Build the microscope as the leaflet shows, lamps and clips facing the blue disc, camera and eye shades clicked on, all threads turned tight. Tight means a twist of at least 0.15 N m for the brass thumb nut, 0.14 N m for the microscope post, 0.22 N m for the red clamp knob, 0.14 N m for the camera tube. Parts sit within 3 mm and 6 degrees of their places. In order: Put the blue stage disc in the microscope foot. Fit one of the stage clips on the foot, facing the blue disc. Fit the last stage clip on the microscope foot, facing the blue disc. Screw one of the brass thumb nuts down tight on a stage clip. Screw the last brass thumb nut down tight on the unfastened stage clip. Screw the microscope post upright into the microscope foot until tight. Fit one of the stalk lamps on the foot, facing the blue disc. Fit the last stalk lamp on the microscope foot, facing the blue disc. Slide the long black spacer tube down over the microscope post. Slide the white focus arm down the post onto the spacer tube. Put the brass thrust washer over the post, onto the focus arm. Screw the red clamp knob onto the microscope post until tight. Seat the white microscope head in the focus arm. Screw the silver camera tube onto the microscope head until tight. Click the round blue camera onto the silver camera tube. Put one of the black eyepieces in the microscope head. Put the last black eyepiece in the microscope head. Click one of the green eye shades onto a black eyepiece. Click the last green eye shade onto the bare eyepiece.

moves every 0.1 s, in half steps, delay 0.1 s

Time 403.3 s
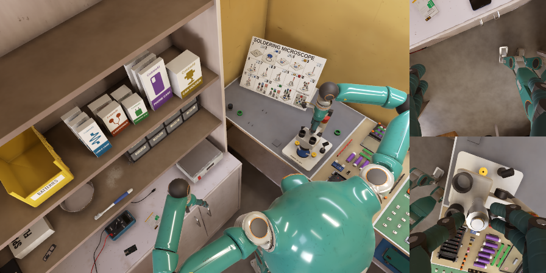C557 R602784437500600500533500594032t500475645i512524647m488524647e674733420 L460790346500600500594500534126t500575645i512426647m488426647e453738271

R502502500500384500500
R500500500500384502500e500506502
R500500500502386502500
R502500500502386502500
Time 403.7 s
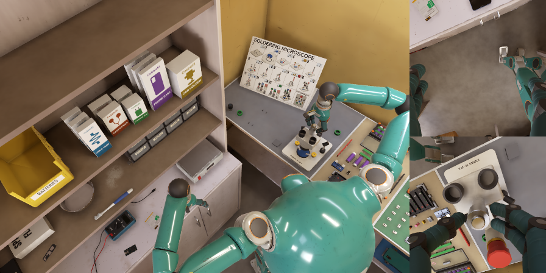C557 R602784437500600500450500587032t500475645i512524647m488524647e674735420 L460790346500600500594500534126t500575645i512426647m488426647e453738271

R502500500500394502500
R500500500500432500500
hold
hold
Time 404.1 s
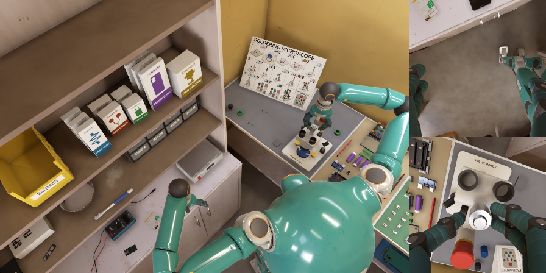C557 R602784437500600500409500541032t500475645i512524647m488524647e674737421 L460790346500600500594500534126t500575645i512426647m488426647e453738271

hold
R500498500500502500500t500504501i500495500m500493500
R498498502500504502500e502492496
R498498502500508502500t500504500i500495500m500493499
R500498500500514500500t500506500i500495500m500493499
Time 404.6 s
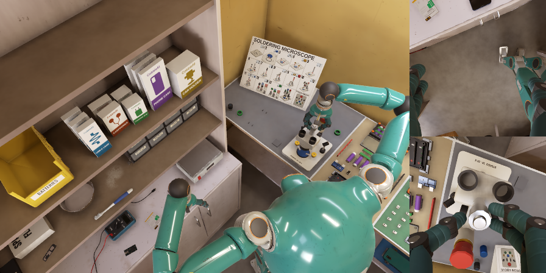C557 R602783437500600500409500542026t500478646i512521647m488520647e674737421 L460790346500600500594500534126t500575645i512426647m488426647e453738271

R500502500500524500500t500506500i500498500m500494500
R500502500500538500500t500504499i500496499m500496499
R500502498500568498500t500513494i500489496m500489496
R500502498498598498500t500522489i500482493m500482492
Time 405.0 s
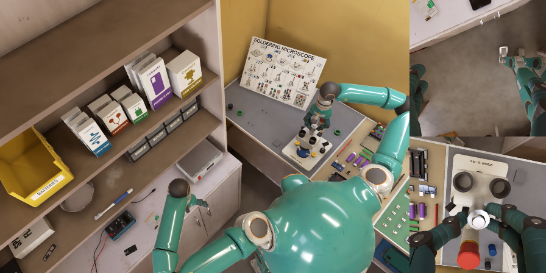C557 R602783437499600500419499558020t500480646i512519647m488517648e674736420 L460790346500600500594500534126t500575645i512426647m488426647e453738271

R498500500498612500500t500519491i500485494m500485493e500488496
R498500500498616500500t500517493i500486495m500487495
R498500500498616498500i500487495
R498500502498616498500
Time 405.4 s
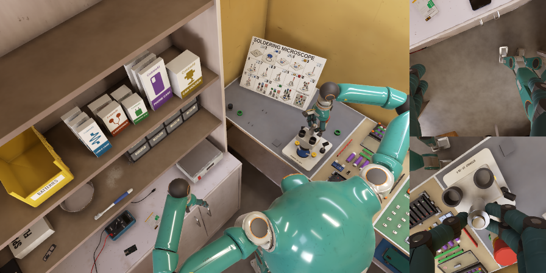C557 R602784437500600500483500599018t500481645i512517646m488515646e674734420 L460790346500600500594500534126t500575645i512426647m488426647e453738271

R498500502498614498500e498488498
R500500502498614500500
R500500502500616500500t500518492i500486495m500486494
R500500502500616498500
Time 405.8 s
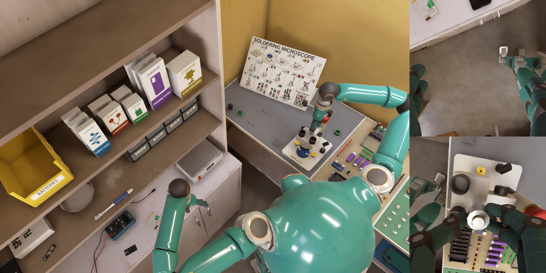C557 R602784437500600500563500577018t500481645i512517646m488515646e674732419 L460790346500600500594500534126t500575645i512426647m488426647e453738271

R500500502498616498500e498484496
R500500502498616500500t500519491i500485494
R500500502498614500500t500522490i500483494m500484493
R500500502498616500500t500523489i500482493m500483493
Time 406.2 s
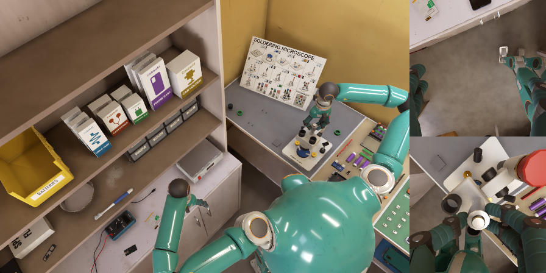C557 R602784437500600500600500502018t500481645i512517646m488515646e674730419 L460790346500600500594500534126t500575645i512426647m488426647e453738271

R500500502498616498500t500524488m500482492
R502500502498614498500e498486496
R502500502498614500500
R502500502500614500500
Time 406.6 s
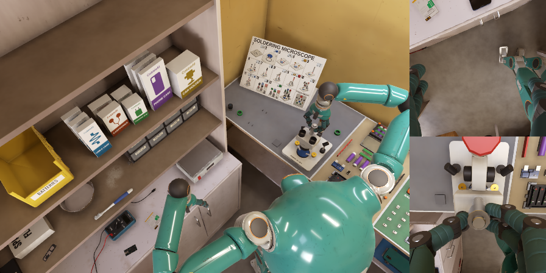C557 R602784437500600500567500426017t500482645i512517646m488515646e673728418 L460790346500600500594500534126t500575645i512426647m488426647e453738271

R502500500500616498500
R502500500498616498500
R502500500498616500500e501488494
R502498500498614500500
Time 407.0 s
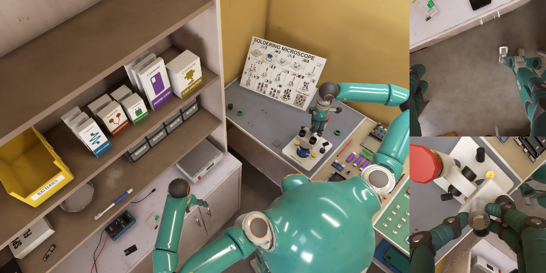C557 R602784438500600500488500401017t500482645i512517646m488515646e673726418 L460790346500600500594500534126t500575645i512426647m488426647e453738271

R502498500498614500500
R502498500500616500500
R502498500500616498500e501488494
R502498498498606498500
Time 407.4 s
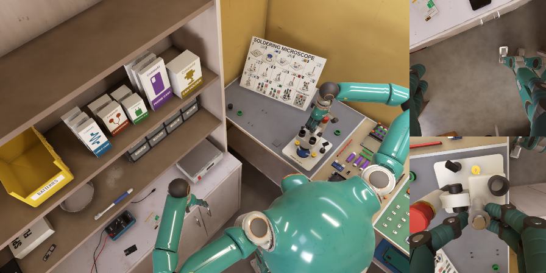C557 R602784438499600500417500444017t500482645i512518646m488516646e674724417 L460790346500600500594500534126t500575645i512426647m488426647e453738271

R500498500498568500500
hold
hold
hold
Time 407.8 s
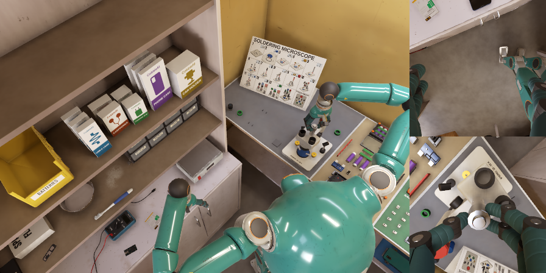C557 R602784437500600500400499492017t500482645i512518646m488515646e673723416 L460790346500600500594500534126t500575645i512426647m488426647e453738271

Rt500512495i500490496m500490496
R500498500502496500500t500501500i500499500m500499500
R500498500502490500500t500499500i500501500m500501500
R500500500500486500500t500498500i500502500m500503500
R500500500500476500500t500497500i500503500m500504500
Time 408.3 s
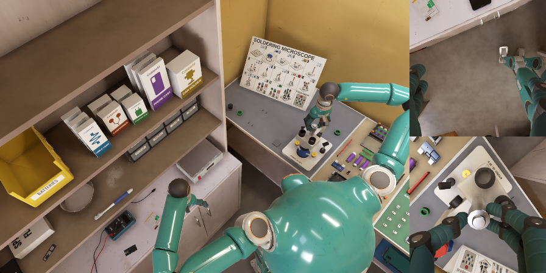C557 R602784437499600500401499489021t500480645i512519647m488517647e674723416 L460790346500600500594500534126t500575645i512426647m488426647e453738271

R500500500500462500500t500496500i500504500m500507500
R500500500500432500500t500496500
R500500500500402500500t500498500e500502502
R500500500502388500500m500501500
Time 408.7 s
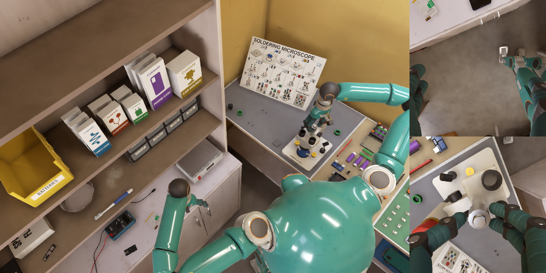C557 R602784437499600500409499458030t500476645i512523647m488523647e674724416 L460790346500600500594500534126t500575645i512426647m488426647e453738271

R500500502502386500500
R500500500502386500500
R498500500502386502500e500506502
R498500500502386502500
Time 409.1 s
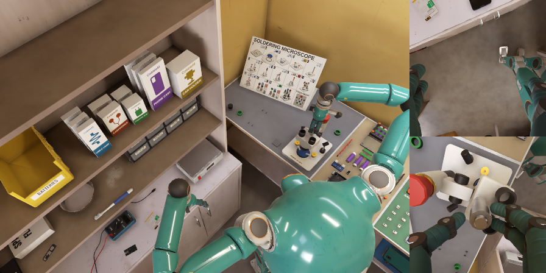C557 R602784438500600500471500404031t500475645i512524647m488524647e674726417 L460790346500600500594500534126t500575645i512426647m488426647e453738271

R498500500502386500500
R500500500502384500500
R500498500502384500500e502506502
R500500500502384500500
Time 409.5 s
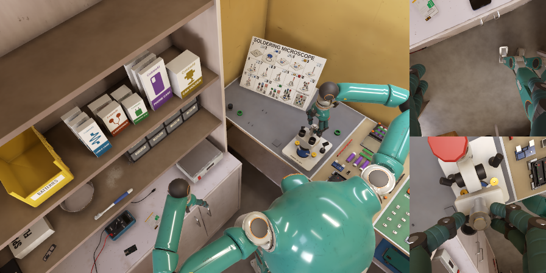C557 R602783438500600500553500415031t500475645i512524647m488524647e674728418 L460790346500600500594500534126t500575645i512426647m488426647e453738271

R498500498502384500500
R500500498500386500500
R500500498500384502500e500506502
R500500500502386502500
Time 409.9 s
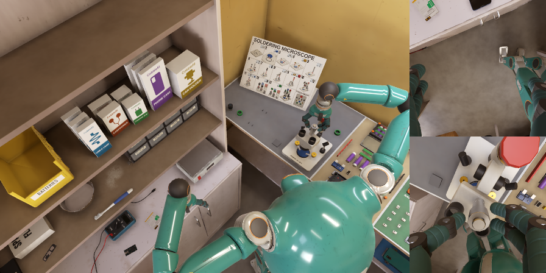C557 R602783437500600500599500485031t500475645i512524647m488524647e673730419 L460790346500600500594500534126t500575645i512426647m488426647e453738271

R500500500502384502500
R500500498502386500500
R500500498502384500500e500506502
R500500500502386502500
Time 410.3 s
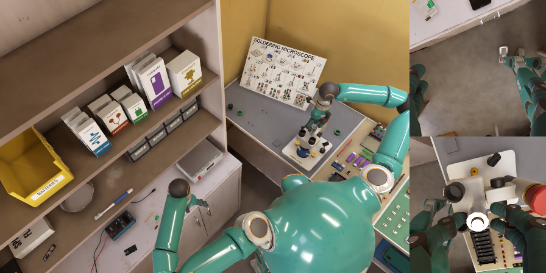C557 R602783437500600500576500565031t500475645i512524647m488524647e674732420 L460790346500600500594500534126t500575645i512426647m488426647e453738271

R502500500502386502500
R502502500502384500500e500508502
R502500500502384500500
R500500500500386500500
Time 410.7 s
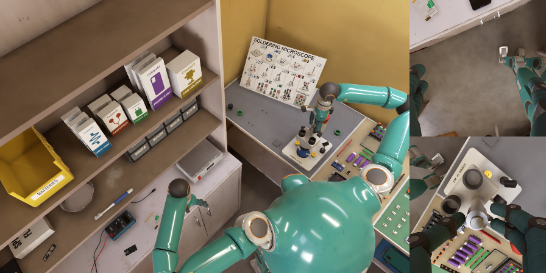C557 R602783437500600500500500600031t500475645i512524647m488524647e674734420 L460790346500600500594500534126t500575645i512426647m488426647e453738271

R500500500500386500500
R500500500502384502500e500506502
R502500500502394502500
R502500500502432500500
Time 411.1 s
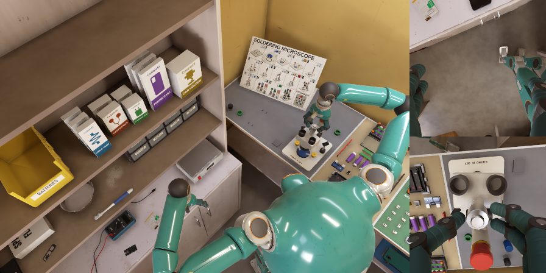C557 R602783437500600500425500566031t500475645i512524647m488524647e674736421 L460790346500600500594500534126t500575645i512426647m488426647e453738271

hold
R498500500500496500500
hold
R500500500t500504500i500495500m500495500
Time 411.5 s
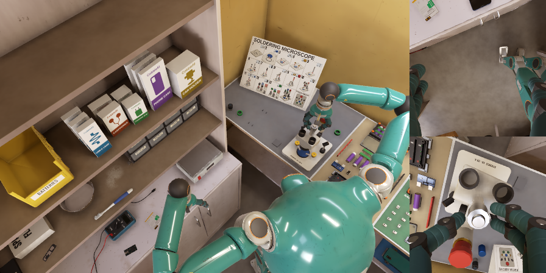C557 R602783437500600501408500540031t500475645i512524647m488524647e674737421 L460790346500600500594500534126t500575645i512426647m488426647e453738271

R500500500498502500500i500494500m500494500
R500502500498506500500t500504500i500494500m500494500
R500502500498510500500t500505500i500494500m500494500
R500502500500514500500t500499500i500499500m500494500
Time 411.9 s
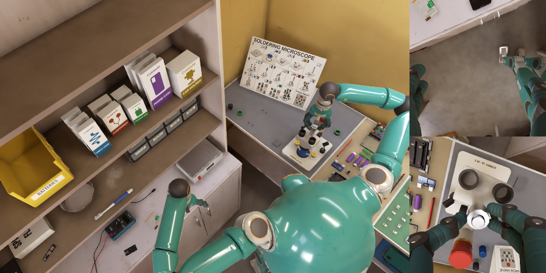C557 R602784437500600500409500542023t500478645i512519647m488519647e674737421 L460790346500600500594500534126t500575645i512426647m488426647e453738271

R500500500500522500500t500499500m500497500
R500500500500538500500t500510497i500491497m500493497
R500502500498568498500t500520492i500485494m500487494
R500500500498598498500t500520492m500487494e500486496
